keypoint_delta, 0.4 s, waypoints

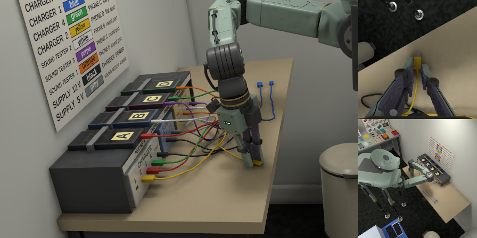R 73 540 1028, 11 99 12, -69 16 -71, 13. Base. Camera 1360, -6 38 92, 99 17 0

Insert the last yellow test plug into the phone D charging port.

R519500516471509473477499479 B500500500
